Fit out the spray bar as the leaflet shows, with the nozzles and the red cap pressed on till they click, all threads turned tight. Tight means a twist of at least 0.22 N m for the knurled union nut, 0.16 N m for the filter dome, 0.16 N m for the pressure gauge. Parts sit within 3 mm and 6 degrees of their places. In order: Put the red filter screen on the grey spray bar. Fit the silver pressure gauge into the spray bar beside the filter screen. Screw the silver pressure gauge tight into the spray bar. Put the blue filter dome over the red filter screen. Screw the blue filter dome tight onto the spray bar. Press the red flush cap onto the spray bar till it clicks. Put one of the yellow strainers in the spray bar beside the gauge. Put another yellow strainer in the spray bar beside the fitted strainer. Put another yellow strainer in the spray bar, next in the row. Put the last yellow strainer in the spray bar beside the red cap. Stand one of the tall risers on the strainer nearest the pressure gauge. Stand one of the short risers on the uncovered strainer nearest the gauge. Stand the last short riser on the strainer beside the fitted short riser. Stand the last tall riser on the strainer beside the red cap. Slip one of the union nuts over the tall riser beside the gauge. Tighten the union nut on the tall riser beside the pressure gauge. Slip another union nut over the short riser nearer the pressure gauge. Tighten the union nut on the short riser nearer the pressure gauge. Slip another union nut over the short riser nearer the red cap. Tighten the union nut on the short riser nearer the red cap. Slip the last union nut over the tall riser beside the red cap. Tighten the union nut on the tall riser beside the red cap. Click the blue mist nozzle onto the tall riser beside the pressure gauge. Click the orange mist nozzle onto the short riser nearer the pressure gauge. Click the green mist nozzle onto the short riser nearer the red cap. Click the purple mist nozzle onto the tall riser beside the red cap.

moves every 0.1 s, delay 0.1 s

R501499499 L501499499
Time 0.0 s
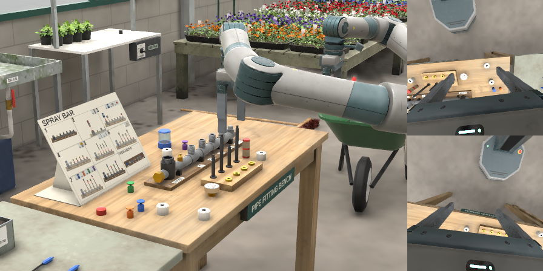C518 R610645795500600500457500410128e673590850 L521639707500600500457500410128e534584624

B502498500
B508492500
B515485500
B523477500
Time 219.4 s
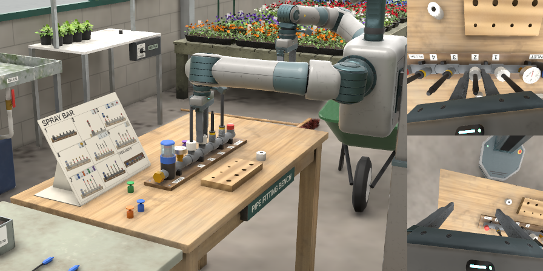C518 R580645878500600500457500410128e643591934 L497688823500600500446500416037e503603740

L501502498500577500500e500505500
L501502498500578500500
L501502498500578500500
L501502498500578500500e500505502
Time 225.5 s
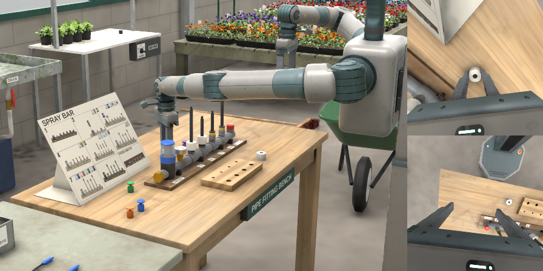C518 R580645878500600500457500410128e643590934 L463707836500600500454500589037e513622768

hold
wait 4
L502499498
hold
hold
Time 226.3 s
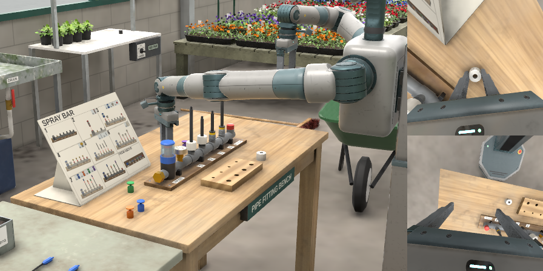C518 R580645878500600500457500410128e643590934 L463707836500600500454500589037e512622768

hold
L502494499500499500500
L503488499500496500500
L507478499500488500500
L512468498500478500500e493480489
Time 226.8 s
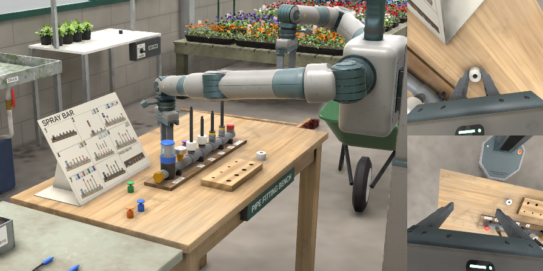C518 R580645878500600500457500410128e643590934 L464704836500600500450500587037e512620766

L518455498500466500500e491470483
L524446498500455500500e490462483
L530439499500448499500
L534438500500444499500
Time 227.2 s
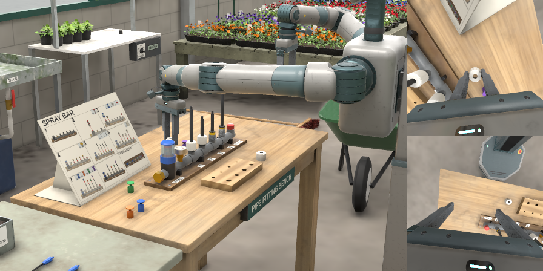C518 R580645878500600500457500410128e643590934 L469691836499600500423499563037e508609760

L538439501500443499500
L542442502500442499500e500462493
L545446502500442499500e503459494
L550452503500443499500e506456498
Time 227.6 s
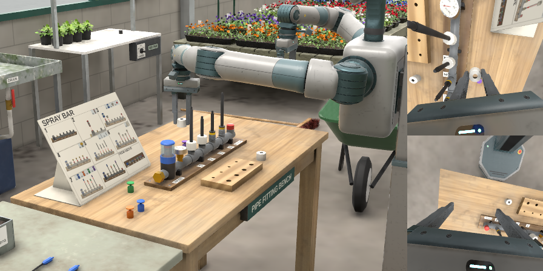C518 R580645878500600500457500410128e643590934 L481672837499600500400499505037e507595755

L555458505500443499500e508459501
L556467506500445499500e509465504
L552477505500447499500e508475506
L542489504500454499500e507484507
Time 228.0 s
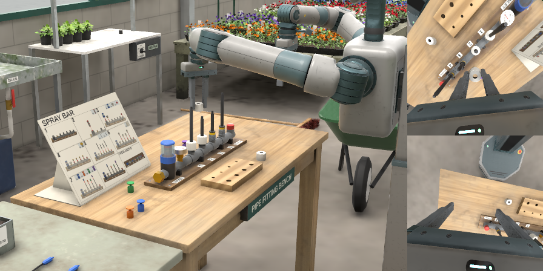C518 R580645878500600500457500410128e643590934 L498659839499600500417499445037e510582755

L528498502500465499500e505492506
L515503501500477499500e503498505
L506504499500487499500e501501503
L503502499
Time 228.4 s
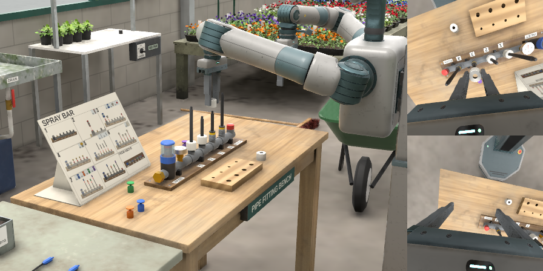C518 R580645878500600500457500410128e643590934 L507658841500600500443499418037e511580756

hold
hold
hold
L501503499
L501507499
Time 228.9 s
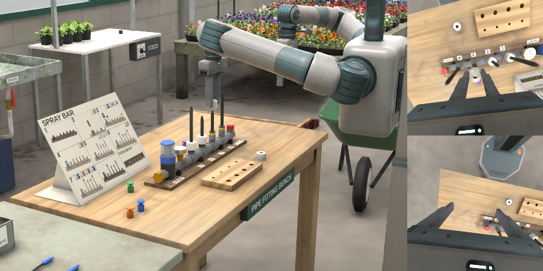C518 R580645878500600500457500410128e643590934 L507659841500600500446500416037e511580756

L501512499
L500518499
L500529498
L500541498
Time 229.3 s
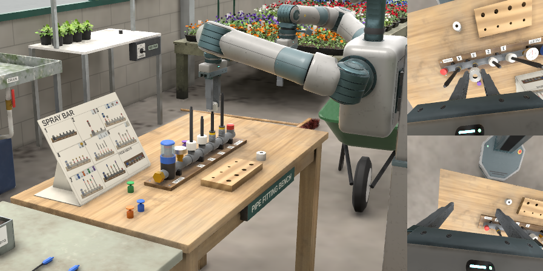C518 R580645878500600500457500410128e643590934 L507663841500600500446500416037e510583757

L501549498e496528506
L500551499
L501545499
L501536499
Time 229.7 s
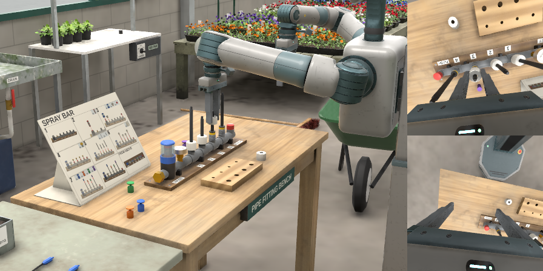C518 R580645878500600500457500410128e643590934 L507679841500600499446500416037e509592758

L501526499
L501518498
L500510499
L501505499501502500500
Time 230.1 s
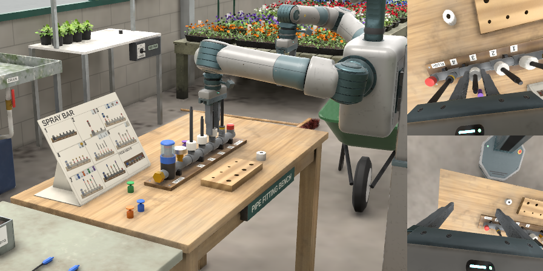C518 R580645878500600500457500410128e643590934 L507687841500600500446500416037e508596759

L501505499500514500500
L501505499500529500500e500506501
L501505499500547500500e500507501
L501505499500560500500e499510499
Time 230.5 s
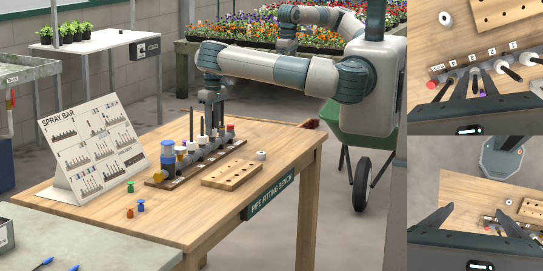C518 R580645878500600500457500410128e643590934 L507687841500600500432500427037e508597759

L501505499500569500500e499511500
L501504499500573500500e499510501
L501504499500574500500e499511500
L501503499500574500500e499511501
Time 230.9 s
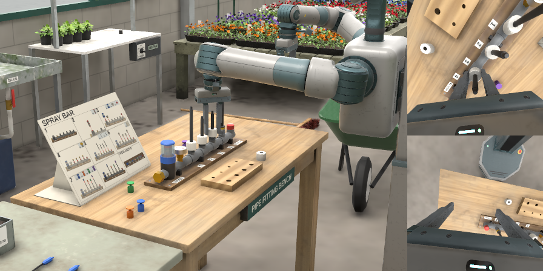C518 R580645878500600500457500410128e643590934 L507687841500600500400500493037e508599758

L502503499500574500500
L502502499500574500500e499510499
L502502499500575500500
L502501499500575500500e500507501
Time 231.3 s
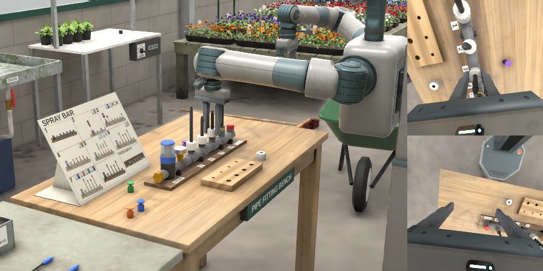C518 R580645878500600500457500410128e643590934 L507687841500600500427500568037e507601757

L502501499500575500500
L502501499500574500500
L502501498500574500500e500506501
L502501498500574500500
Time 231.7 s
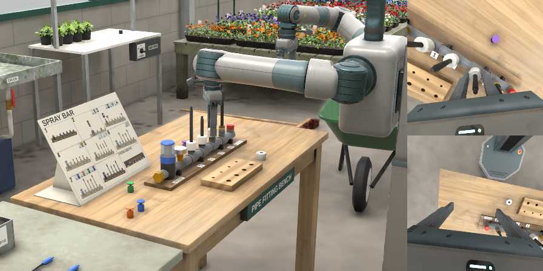C518 R580645878500600500457500410128e643590934 L507687841500600500501500600037e507603757

L502501498500575500500
L502501498500573500500e500506501
L502501498500565500500
L502501498500554500500
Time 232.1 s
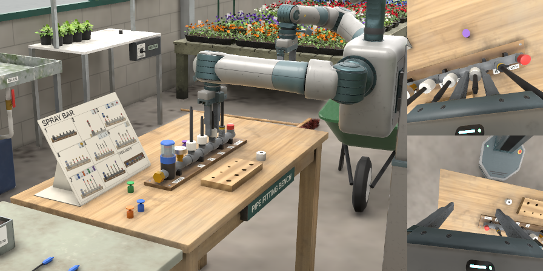C518 R580645878500600500457500410128e643590934 L507687841500600500573500568037e507604757

L502501498500536500500
hold
L502501497500508500500
hold
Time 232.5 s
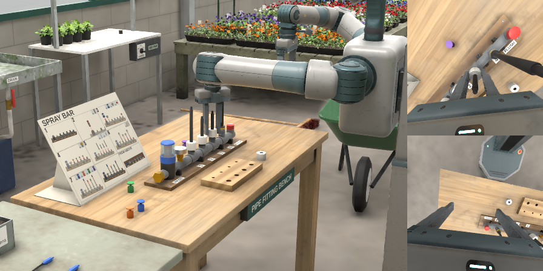C518 R580645878500600500457500410128e643590934 L507687841500600500594500535037e507605757

hold
hold
L502501497500500500511
hold
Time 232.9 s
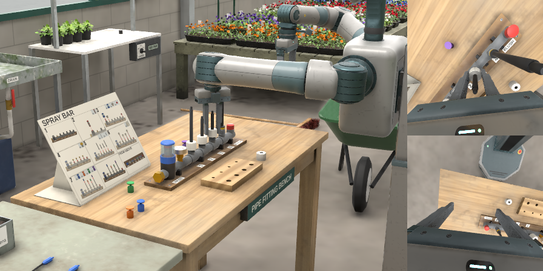C518 R580645878500600500457500410128e643590934 L507688841500600500594500534043e507605757

hold
hold
L500498499500493500500
L500497499500480500500e501498502
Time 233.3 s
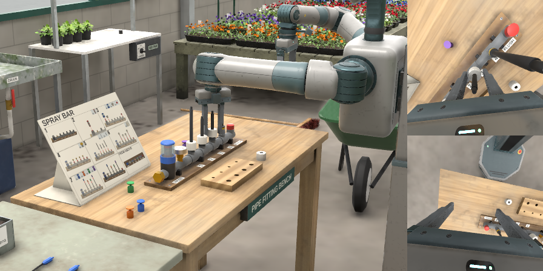C518 R580645878500600500457500410128e643590934 L507688841500600500593500536048e507605756

L500497499500462500500
L500498499500446500500e501497502
Re499501500 L500498499500435500500
L501499499500429500500e502496504
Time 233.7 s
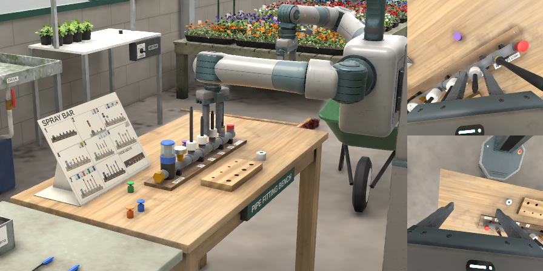C518 R580645878500600500457500410128e643590934 L507687841500600500564500577048e507604757

L501499499500427500500
L500498499500426500500
L501498498500426500500e501495502
L501499498500426500500
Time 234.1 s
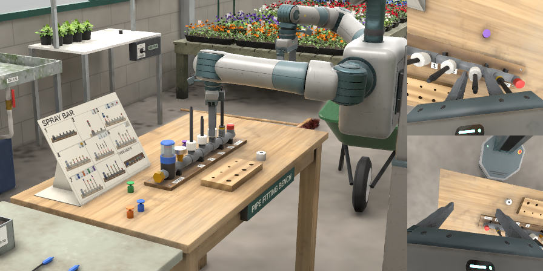C518 R580645878500600500457500410128e643591933 L507687841500600500487500599048e507603757

L501499498500426500500e501495502
L501500499500426500500
L500499499500426500500e502494505
L500499499500425500500
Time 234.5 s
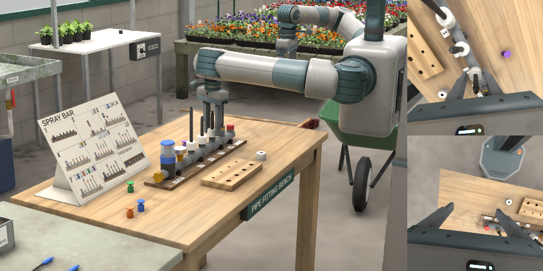C518 R580645878500600500457500410128e643590934 L507688841500600500418500557048e507601757

L500498499500425500500
L501499499500426500500e502496504
L501499499500426500500
L501499498500426500500e502494504
